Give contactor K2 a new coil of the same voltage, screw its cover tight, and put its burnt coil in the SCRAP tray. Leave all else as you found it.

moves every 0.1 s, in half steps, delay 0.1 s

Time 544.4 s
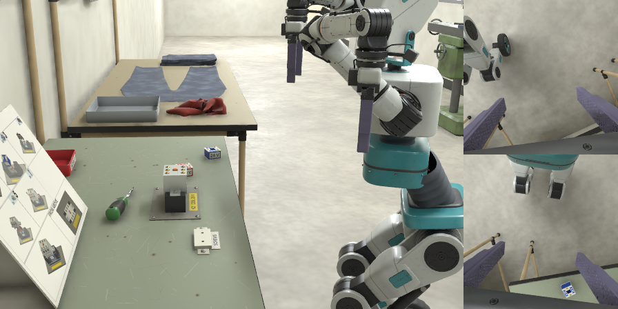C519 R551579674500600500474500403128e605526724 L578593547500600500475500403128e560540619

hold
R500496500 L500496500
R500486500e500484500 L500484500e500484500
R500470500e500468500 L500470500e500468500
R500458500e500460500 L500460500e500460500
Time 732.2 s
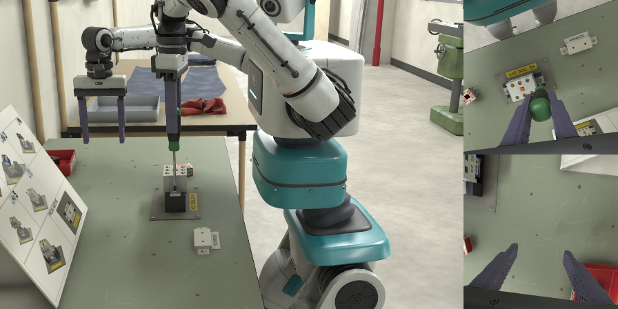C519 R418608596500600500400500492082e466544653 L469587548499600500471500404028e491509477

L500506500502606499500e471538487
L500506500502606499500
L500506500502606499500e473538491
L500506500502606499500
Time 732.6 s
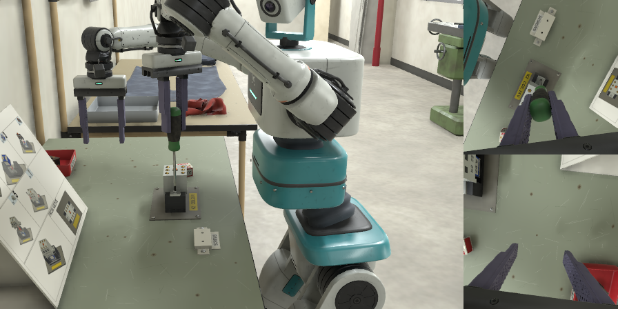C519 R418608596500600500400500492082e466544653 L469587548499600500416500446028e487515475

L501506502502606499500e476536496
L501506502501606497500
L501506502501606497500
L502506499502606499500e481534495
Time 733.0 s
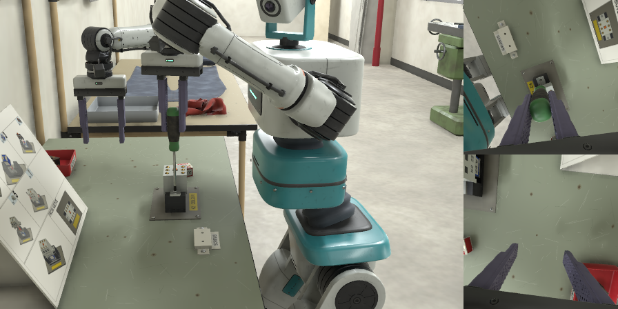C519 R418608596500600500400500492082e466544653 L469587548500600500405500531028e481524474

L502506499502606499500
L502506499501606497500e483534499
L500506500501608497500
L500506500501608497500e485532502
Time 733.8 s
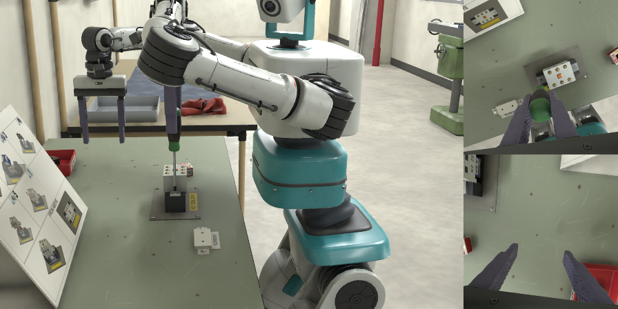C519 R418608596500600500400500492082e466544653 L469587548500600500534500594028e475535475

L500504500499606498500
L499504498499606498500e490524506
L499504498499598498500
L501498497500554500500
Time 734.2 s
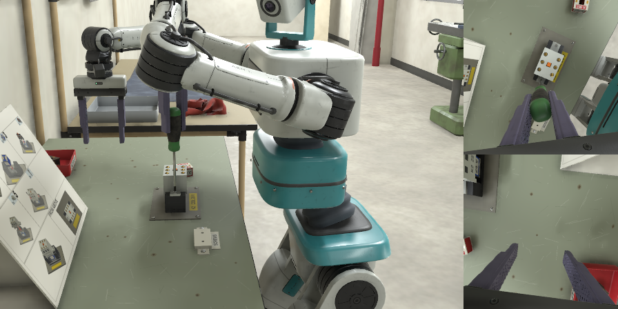C519 R418608596500600500400500492082e466544653 L469587548500600500591500542028e474538476

L501492497500502500500
L499490498499450498500e507480500
L500494500499414498500e511472498
L501498502500400500500
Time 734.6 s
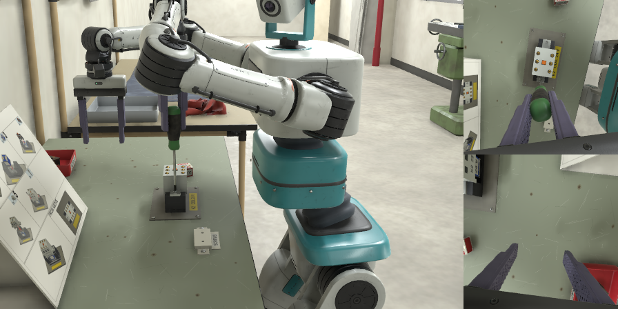C519 R418608596500600500400500492082e466544653 L469585548501600499585500553028e475535475

L501500502501398502500
L502500499498398501500e514470496
L500500500500398500500
L501500502500398500500e516470495
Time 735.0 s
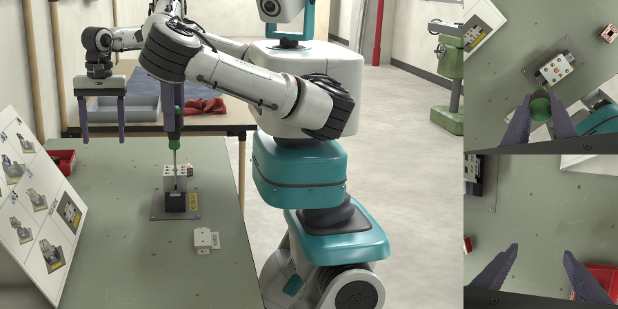C519 R418608596500600500400500492082e466544653 L469585548501600499523500597028e477530474

L500500500500398500500
L500498500500398500500e516470499
L500498500500400500500
L501500502500398500500
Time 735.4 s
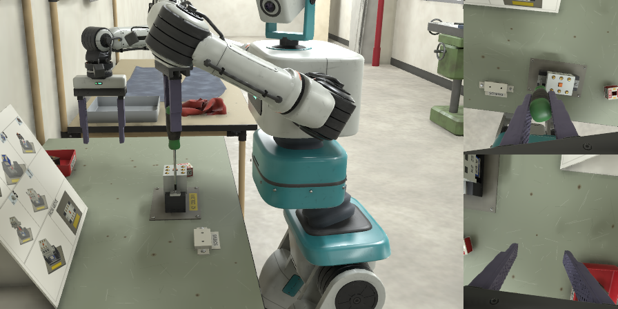C519 R418608596500600500400500492082e466544653 L469585548501600500448500585028e481523474

L501500502500398500500
L498498501498398501500
L500498500500398500500e519470505
L500500500500398500500
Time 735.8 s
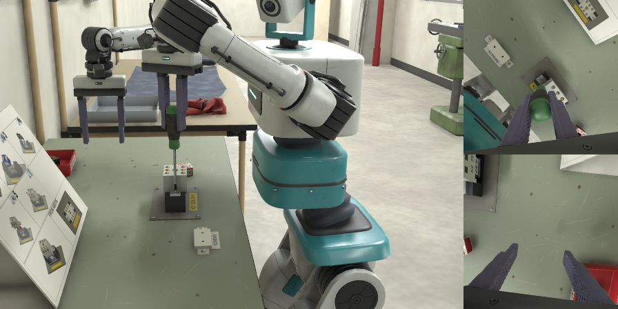C519 R418608596500600500400500492082e466544653 L469585548500600500403500523028e485518474

L500500500500398500500e523468507
L498500501500398500500
L498498501500398500500e528466511
L500498500500398500500
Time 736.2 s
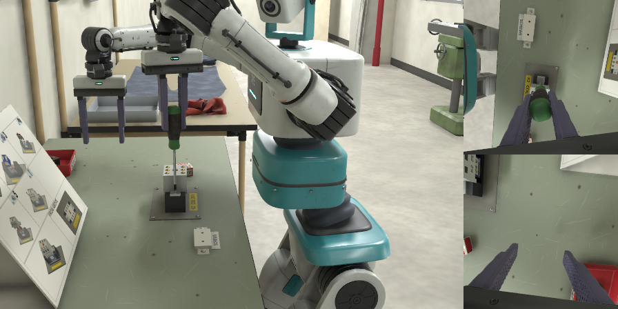C519 R418608596500600500400500492082e466544653 L469585548500600501415500448028e490510476

L500500500500398500500e529464513
L500500500500398500500
L500500500500398500500e532466518
L500500500500400500500
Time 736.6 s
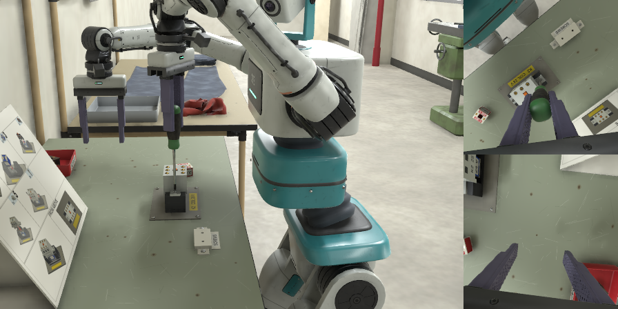C519 R418608596500600500400500492082e466544653 L469585548500600500477500403028e497503480

L500500500500406500500
L499508498500442500500
L501516497500480500500
L502514499
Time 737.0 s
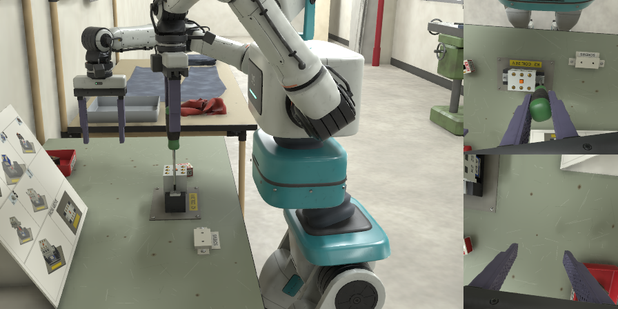C519 R418608596500600500400500492082e466544653 L469587548500600500532500405029e500500482

hold
L500510500500502500500
hold
L500510500500510500500
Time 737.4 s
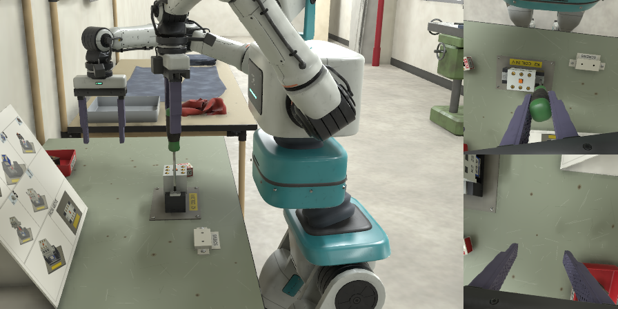C519 R418608596500600500400500492082e466544653 L469587548499600500532500405028e500500482

L500510500500546500500
L500510500500586500500
L500510500502606499500e462538477
L498510501501610497500e466538479
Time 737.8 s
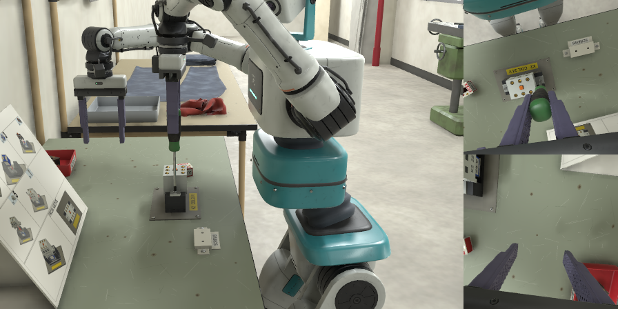C519 R418608596500600500400500492082e466544653 L469587548499600500479500402028e495505479

L498510501502608499500e465540482
L500510500502608499500e467542481
L500510500502610499500e469542484
L500510500502610499500e471540487
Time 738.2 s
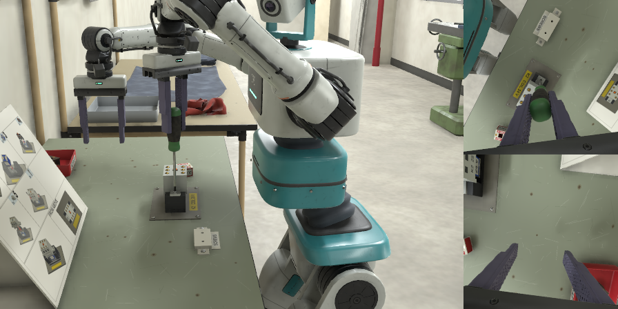C519 R418608596500600500400500492082e466544653 L469587548499600500414499448028e488513476

L500510500502608499500e472540489
L500510500502608499500e473540491
L500510500501608497500e474540492
L500510500501608497500e475540494
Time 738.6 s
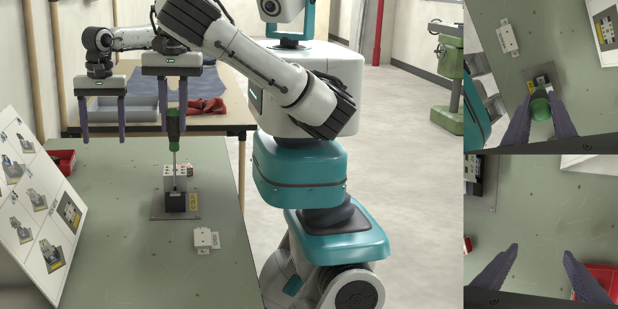C519 R418608596500600500400500492082e466544653 L469587548500600500404500526028e483520475

L502510499502610499500e478540495
L502510499502610499500e479540497
L500510500501610497500e480538498
L499510498501610497500e481538500
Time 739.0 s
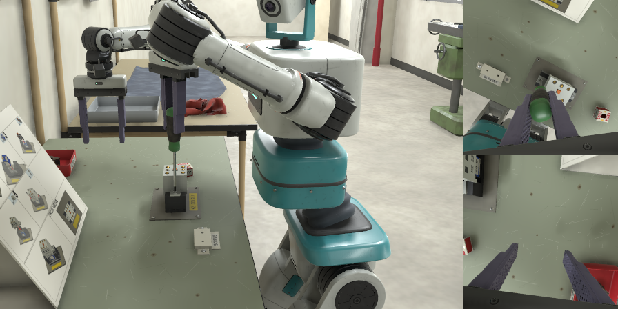C519 R418608596500600500400500492082e466544653 L469587548500600500453500588028e479527474

L501510497501610497500e481538500
L501510497501608497500e484536501
L502510499499592498500e487530501
L500510500499574498500e489524505
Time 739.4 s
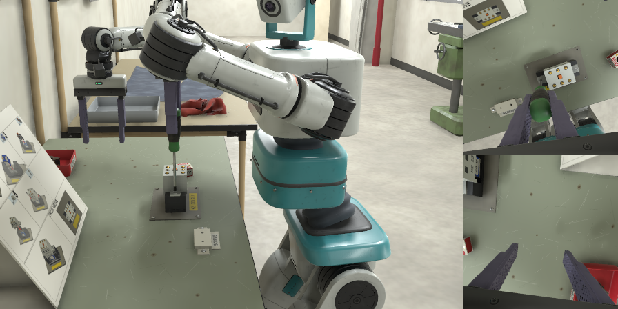C519 R418608596500600500400500492082e466544653 L469587548500600500525500597028e476533475

L499510498499566498500e489524502
L501510497499566498500e491522501
L501510497499568498500e492520503
L499510498499568498500
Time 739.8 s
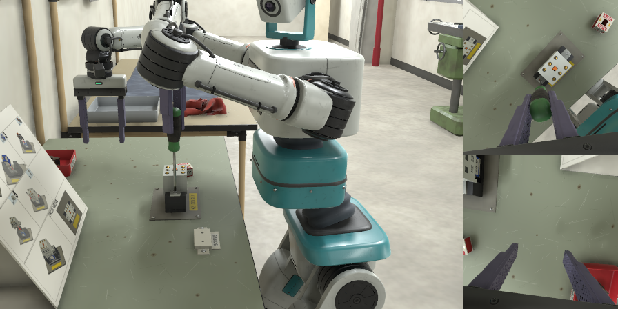C519 R418608596500600500400500492082e466544653 L469587548500600500565500576029e475536475

L499510498499566498500
L500510500500564500500
L502510499500544500500
hold
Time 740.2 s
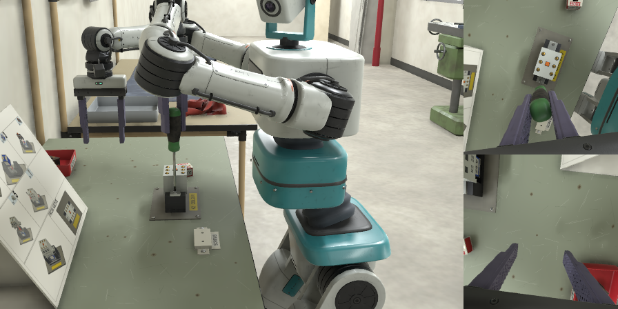C519 R418608596500600500400500492082e466544653 L469587548500600500588500548029e473539476

hold
L499504498499500498500
L499498498499492498500
L499492498499492498500e506482499
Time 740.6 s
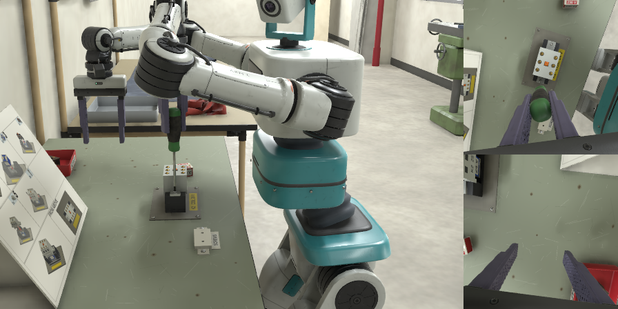C519 R418608596500600500400500492082e466544653 L469587548500600500587500549029e473539476

L502486499e511470498
L502480499e510472501
L500476500500496500500e509476499
L498478501500482500500e509478499
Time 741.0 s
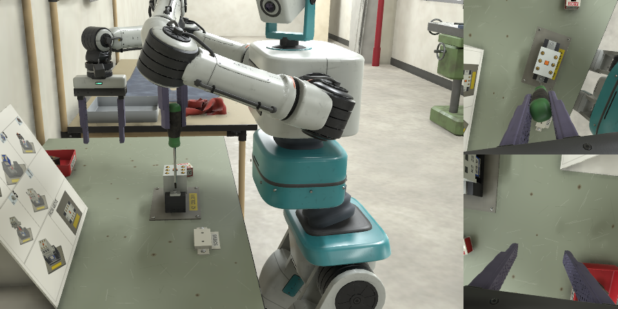C519 R418608596500600500400500492082e466544653 L469583548501600499585500552029e476533476

L498484501501462502500e509480499
L500480500500434500500e513472499
L502474499500410500500e519462500
L501470502498398501500e522458501
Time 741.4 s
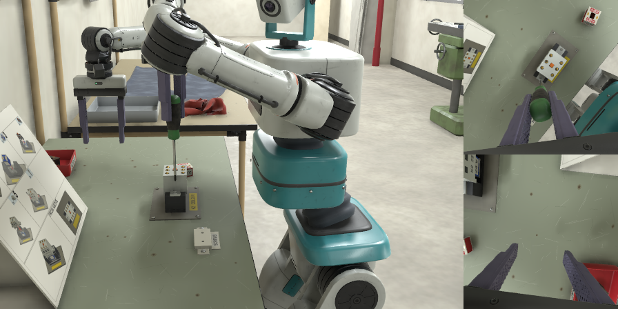C519 R418608596500600500400500492082e466544653 L469578548501600500551500586029e479527475

L501470502498394501500e524458504
L500480512500392500500e522460510
L498490523500392500500e520462518
L497496530500392500500e520462528
